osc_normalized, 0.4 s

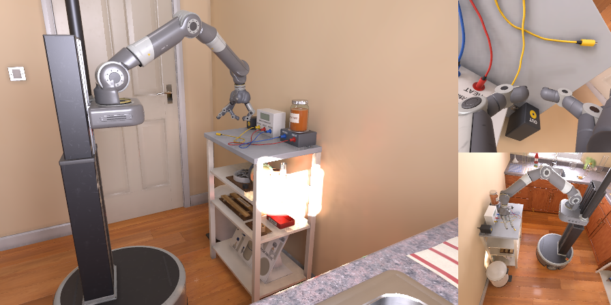R 711 250 946, 9 14 -99, -73 69 3, 18, tips 0 -21 158, 30 125 156, 0 20 160, -30 125 157. Base. Camera 68 -1358 1292, 32 90 -30, 94 -34 -1

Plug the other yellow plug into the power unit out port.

[-0.299, 0.058, 0.004, -0.087, 0.044, 0.723, 0.77, 0.000, 0.000, 0.000, 0.000, 0.000, 0.000, 0.000, 0.000, 0.000, 0.000, 0.000, 0.000, 0.000, 0.000, 0.000]
